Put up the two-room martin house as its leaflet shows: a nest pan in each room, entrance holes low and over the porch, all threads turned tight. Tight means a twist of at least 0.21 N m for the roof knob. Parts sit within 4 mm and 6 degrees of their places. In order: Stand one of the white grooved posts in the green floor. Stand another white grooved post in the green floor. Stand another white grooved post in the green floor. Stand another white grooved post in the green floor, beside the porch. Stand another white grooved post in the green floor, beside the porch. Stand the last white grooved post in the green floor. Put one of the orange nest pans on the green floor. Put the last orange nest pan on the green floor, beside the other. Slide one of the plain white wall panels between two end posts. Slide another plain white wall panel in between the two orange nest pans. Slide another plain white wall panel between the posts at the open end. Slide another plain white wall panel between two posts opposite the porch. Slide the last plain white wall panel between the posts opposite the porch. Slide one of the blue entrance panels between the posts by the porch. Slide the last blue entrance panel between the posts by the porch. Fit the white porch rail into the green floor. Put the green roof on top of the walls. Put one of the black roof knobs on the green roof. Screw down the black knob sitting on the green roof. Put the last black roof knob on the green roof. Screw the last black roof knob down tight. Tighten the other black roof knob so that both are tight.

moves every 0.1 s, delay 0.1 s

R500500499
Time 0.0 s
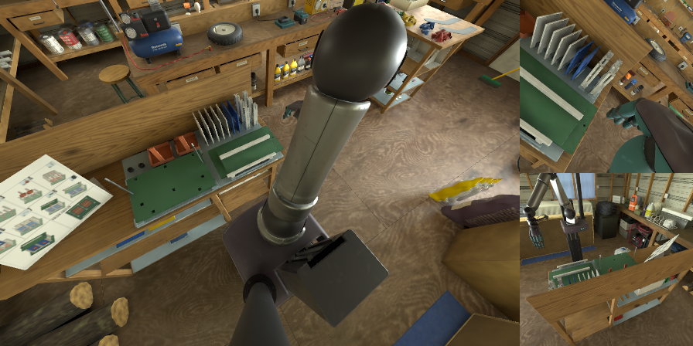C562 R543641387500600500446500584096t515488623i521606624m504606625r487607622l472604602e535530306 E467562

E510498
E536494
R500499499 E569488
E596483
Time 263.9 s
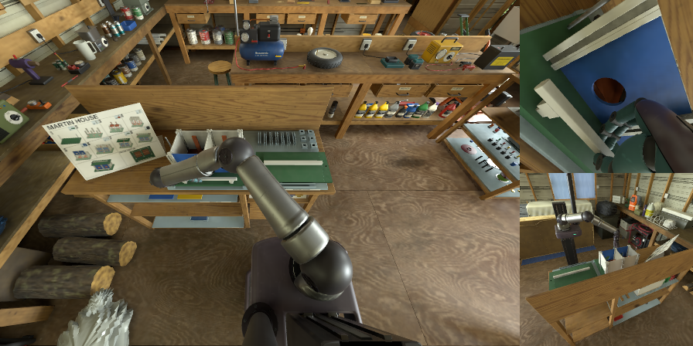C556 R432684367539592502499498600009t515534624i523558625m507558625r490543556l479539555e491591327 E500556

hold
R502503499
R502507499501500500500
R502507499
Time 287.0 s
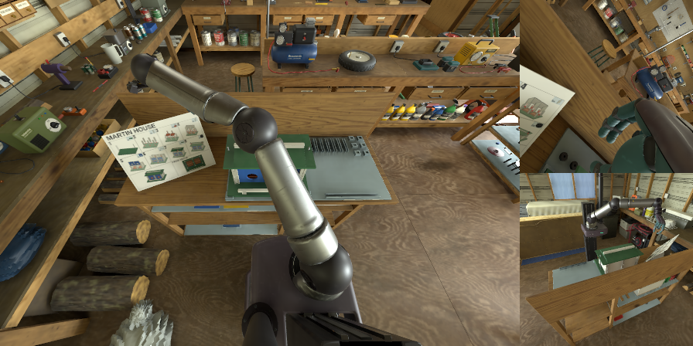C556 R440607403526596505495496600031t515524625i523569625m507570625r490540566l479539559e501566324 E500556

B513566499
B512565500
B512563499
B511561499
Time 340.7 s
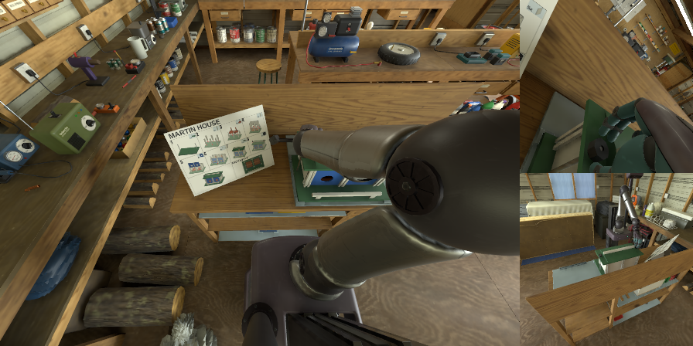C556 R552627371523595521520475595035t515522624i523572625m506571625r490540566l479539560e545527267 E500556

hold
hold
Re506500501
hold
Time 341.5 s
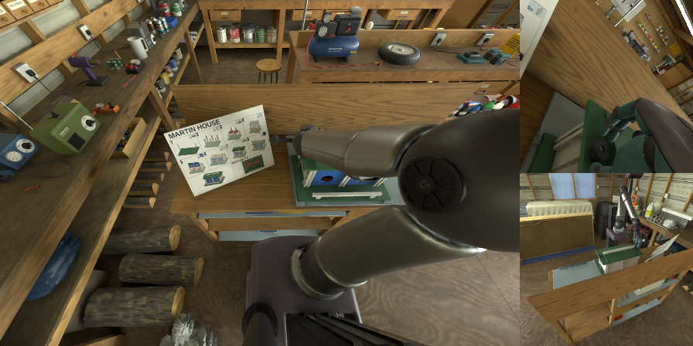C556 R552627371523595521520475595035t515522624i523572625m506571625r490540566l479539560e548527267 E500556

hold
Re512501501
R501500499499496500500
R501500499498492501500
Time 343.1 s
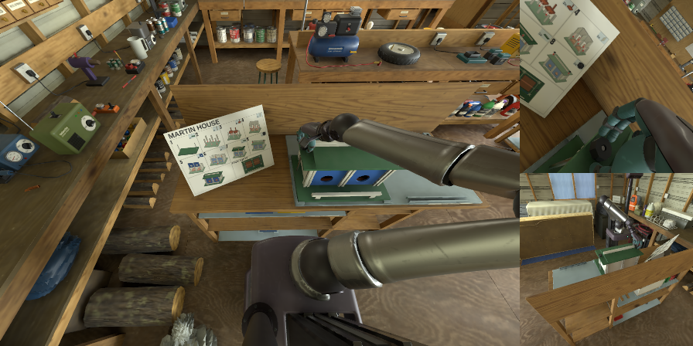C556 R552628371506599511461492592035t515522624i523572625m506571625r490540566l479539560e598546268 E500556

R500502501493479502500
R500501501493478502500
R500501500494481502500
R499500500495484501500
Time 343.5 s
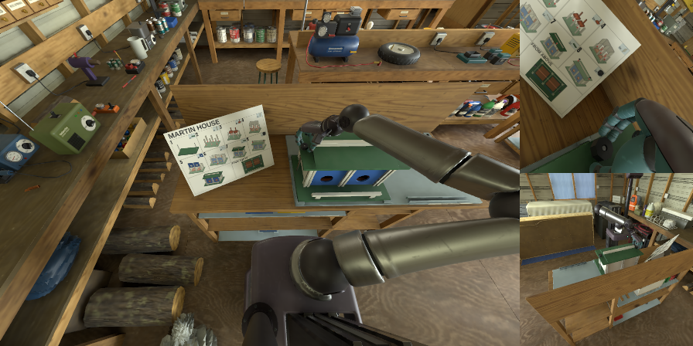C556 R552629372501600503436498577035t515522624i523572625m506571625r490540566l479539560e614563274 E500556

R499500500497489501500
hold
hold
hold
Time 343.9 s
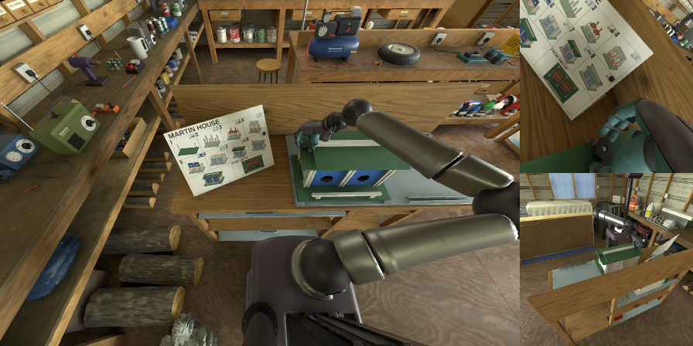C556 R552629372500600500427500569035t515522624i523572625m506571625r490540566l479539560e619572279 E500556

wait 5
Rt500506500i500495500m500496500
hold
Rt500505500i500495500m500496500
Rt500500499i500495500m500496500
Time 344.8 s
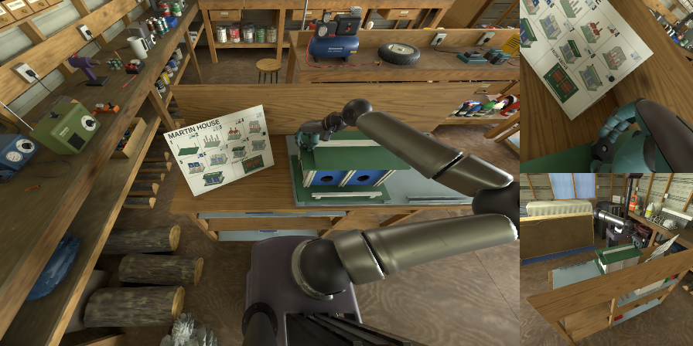C556 R552629372500600500427500569028t515526625i523568625m506568625r490540566l479539560e619572279 E500556

Rt500499500i500495500m500496500
Ri500499500m500496500
Rt501507499i500497499m500498499
Rt501518495i499492497m500494497r500501498l500500498
Rt502524492i499488496m499490495r500500497
Rr500500497l501500497
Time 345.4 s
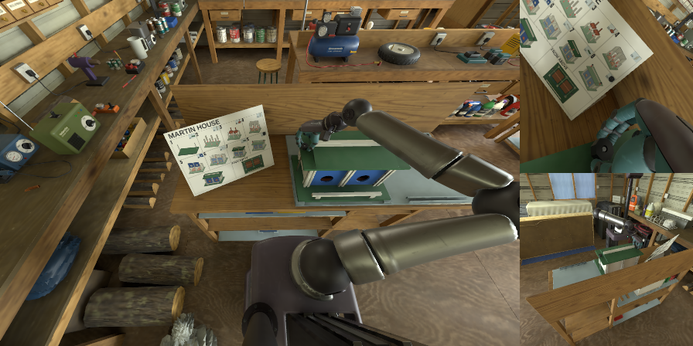C556 R552629372500600500427500569022t515527624i524564625m506565625r490540566l479539559e619572279 E500556

R499499499t502523493i498487496m500489496r500500497
Rr500500497l501501497
R499499499500504500500t502524492m500488496r500500497
R499499499500518500500t502525491r500500497l500500498e486474489
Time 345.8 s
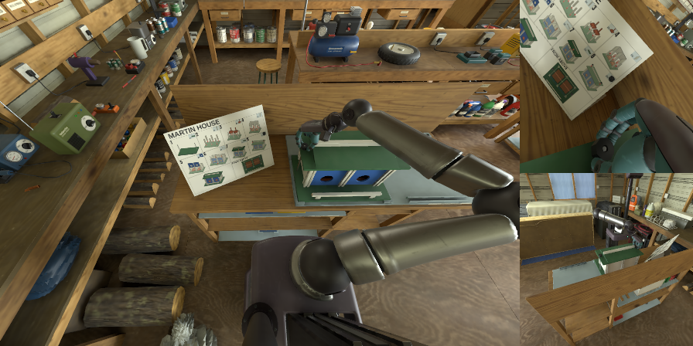C556 R552630372500600500427500569021t515528624i524563625m507564625r490540562l479539556e619572279 E500556

R499499499500534499500t502526491i498487496m499488495r500501497l500500498
R499499499500544499500l500500498
R499499499500548500500t502527490r500501498l500501498
R499500499500548500500t503528490i498487495m499487494r500501498e404423487
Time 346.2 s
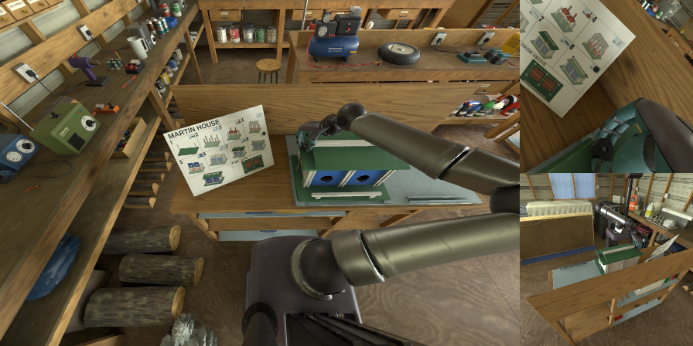C556 R551630372500600499453501588021t515528624i524563625m506564625r490541558l479540553e609556274 E500556

R500500498500548500500t504529489i498487495l500501499
R500500498500548499500i497486495m499486494r500501499l500501499e398453501
R500499498501546500500t505531488i497486495r500502499
R500498499501533500500m500485493
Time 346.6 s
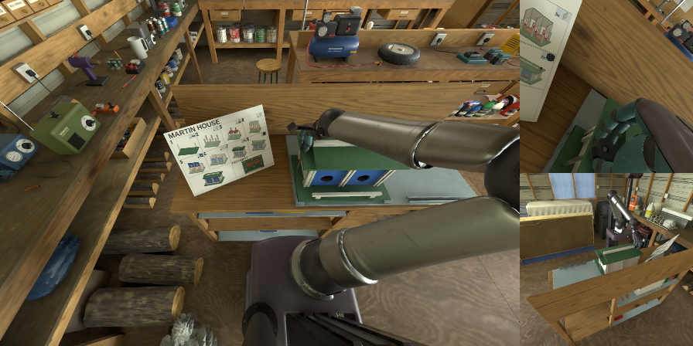C556 R552630372500600499508501600020t514528624i524562625m506564625r490542556l478541551e575533272 E500556

R500498499501518500500l500501500
R500499499
hold
hold
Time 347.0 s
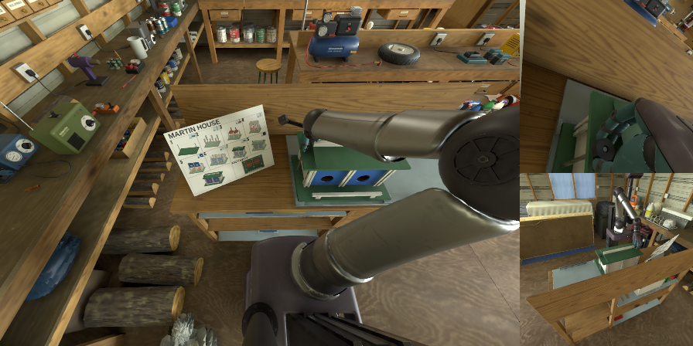C556 R552630372500600500537500593020t514528624i524562625m507564625r490543556l478542551e562529273 E500556

Rt504524492i498489496m499489495
Rt501508498i499496499m500496499
Rt500499500i500501500m500501500
Rt500497500i500503500m500503500
Rt500495500i500505500m500505500
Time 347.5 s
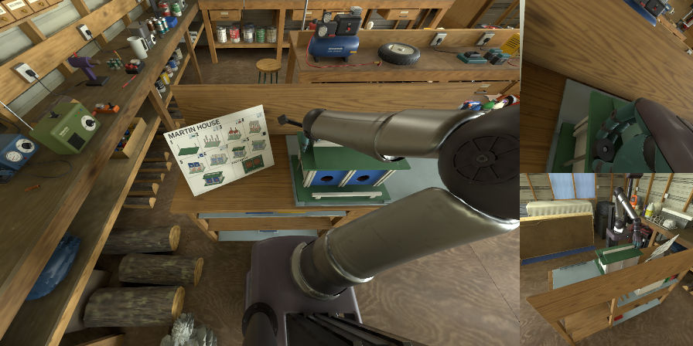C556 R552630372500600500537500593023t513527624i524564625m507565625r490543556l478542551e562529273 E500556

Rt501494500i500508500m500507500r500498504l501498502
Rt501496500i500506500m500504500l500499503
Rt501499500i500503500r500498506l501498505
R501499499500497500500m499500500l500499503
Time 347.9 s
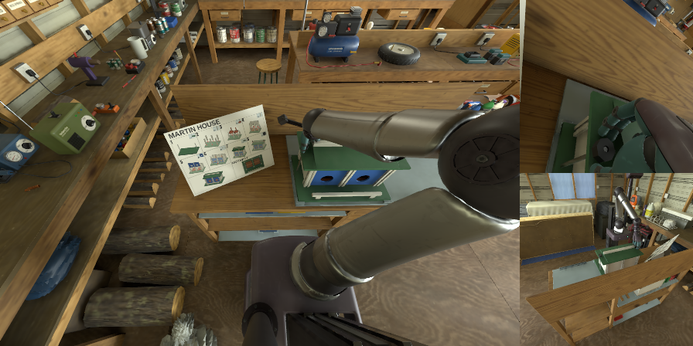C556 R552629372500600500537500593036t514521624i524572625m507572625r490541559l478541553e562529273 E500556

R501500498500483500500t501501500r500500504
R500501498499468500500r500500502l500500502e543511494
R501501499500457500500r500500502
R502498500501454501500r500500502
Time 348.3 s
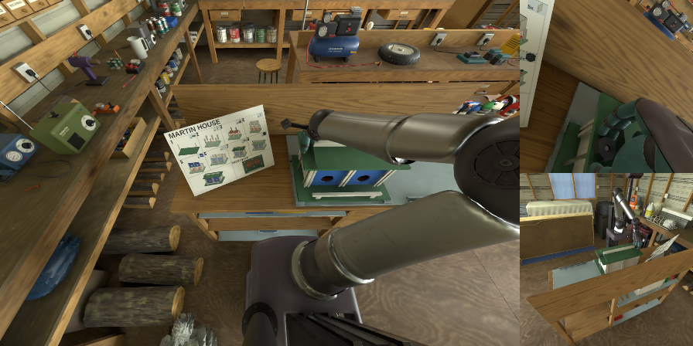C556 R552630371501600499514501599035t515522624i524572625m506572625r490541564l478540557e567530272 E500556

R502497500501453501500l500500502
R502497500501453501500e602578509
R501499499501452500500
R500500499500453500500l501500501
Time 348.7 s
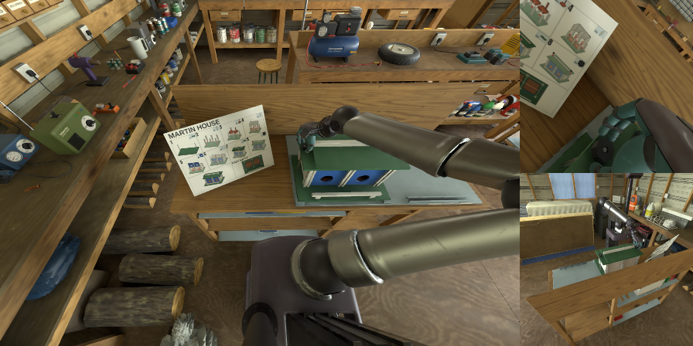C556 R551629372500600499466501594035t515522624i524572625m506572625r490541566l478539559e601548272 E500556

R499500499500464500500
hold
R499500499500492500500
R499500498500498500500
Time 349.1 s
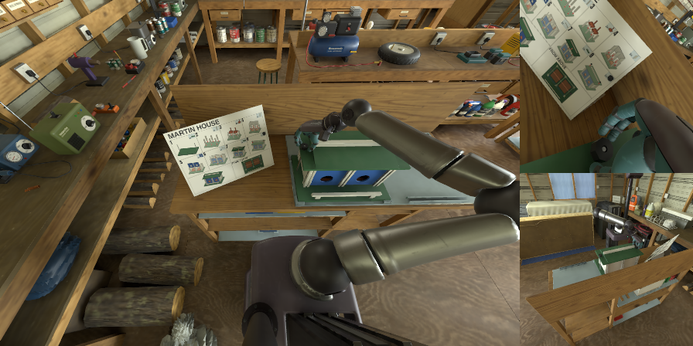C556 R551629372500600500428500569035t515522624i524572625m506572625r490541566l479539560e618570279 E500556

hold
Rt500503500i500497500m500497500
Rt500504500i500495500m500495500
Rt500504500i500495500
Rt500503500i500495500m500495500
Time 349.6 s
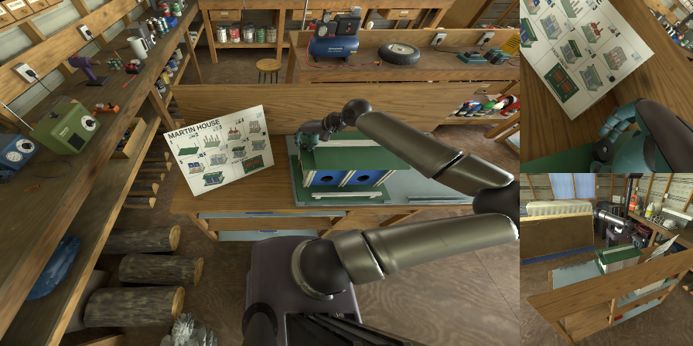C556 R552630372500600500427500568030t515524624i524569625m506569625r490541566l479539560e618571279 E500556

Rt500499500i500495500m500495500
Ri500495500m500495500
Rt500503499i500498499m500499499
Rt501516496i499493497m500494497r500500498l500500498
Rt503527492i498488496m500489495r500500497
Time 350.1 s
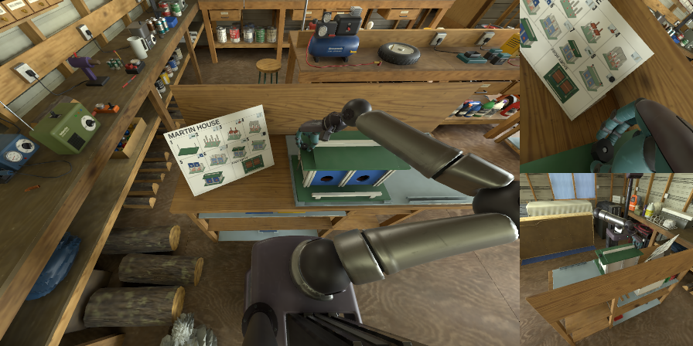C556 R551630372500600500427500569025t515524624i524564626m506564626r490541566l479539560e618571279 E500556

R500499499t503531489i497485495m499486494l500500497
R500499499500501500500r499500497
R499499499500514500500t504530489i497483494m499485494r499500497l501501498e490481491
R500499500500531500500i498483494r500500497l501501498
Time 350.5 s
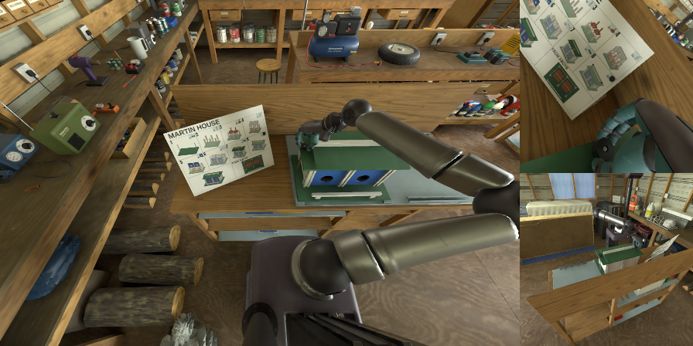C556 R552630372500600500427500569020t514528624i523564625m505563625r490541562l479540557e618571279 E500556

R500499499500544499500r500501497l500501498
R500499499501548500500e426419479
R500499499501538500500m501487494r500501497l500500498e435439486
R500499499501522500500
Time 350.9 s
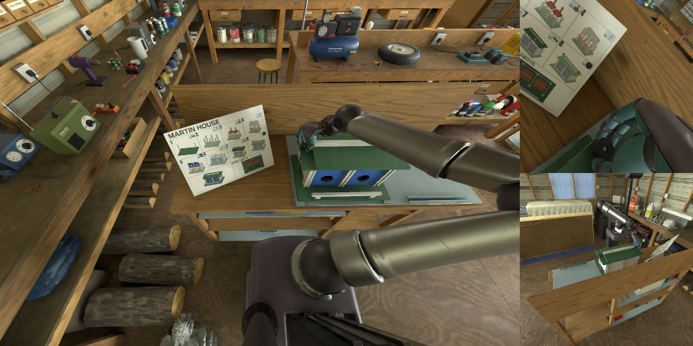C556 R552630372500600499463501593020t514528624i524563625m505563625r490541559l479541554e603550273 E500556

Rr500501498l500501498
hold
hold
R500499499500503500500
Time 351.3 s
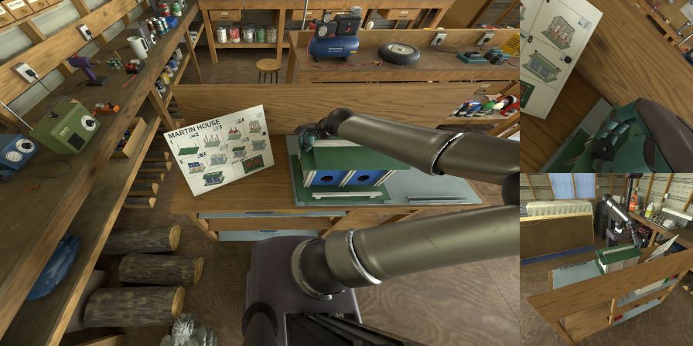C556 R552629372500600500481500598020t513528624i524563625m507563625r490542557l478541552e593542271 E500556

R499499499500516500500
R499500499500531500500e430464500
R499500499500542500500
R500499499500543500500t507531488m499485494r500501499l500500499
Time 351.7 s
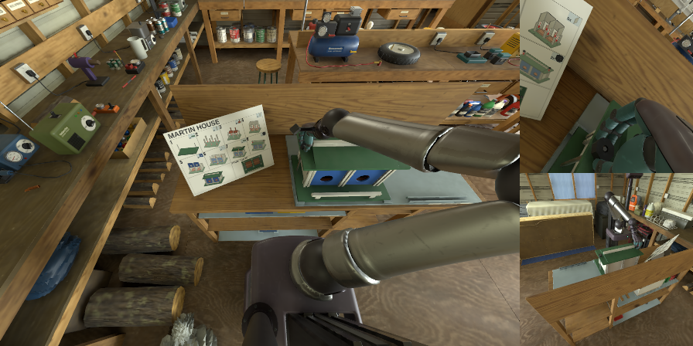C556 R551630372500600499497501600020t513528624i524563625m507563625r490542557l478542552e582536271 E500556

R500498499501531500500
hold
Rt511531488i497485495m499484493
hold
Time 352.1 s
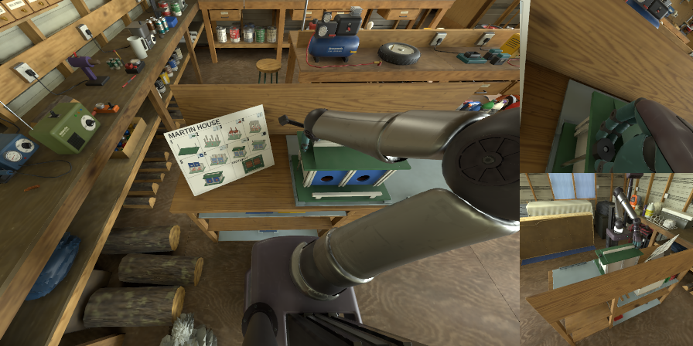C556 R552629372500600500535500594020t511528624i524562625m507564625r490543556l478542551e563529273 E500556

hold
R500499499500501500500t508524492i498488496m499488495
Rt503508498i499496498m499496498
Rt500499500i500501500m500501500
